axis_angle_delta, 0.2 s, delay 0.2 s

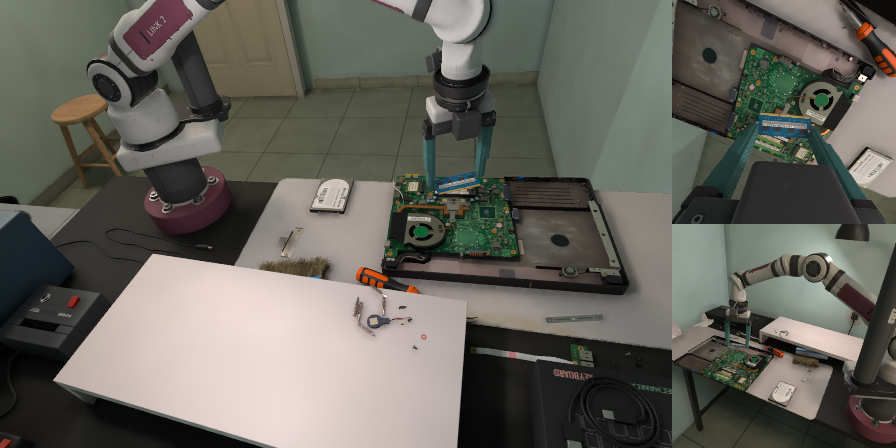R 217 490 113, -8 6 -100, -6 -100 -5, 67. Camera 688 275 513, -72 2 -69, 17 98 -14

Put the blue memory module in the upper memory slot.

position: -7.6 3.6 -2.8; rotation: -0.12 0.20 -0.97 17.7; gripper: 5.7
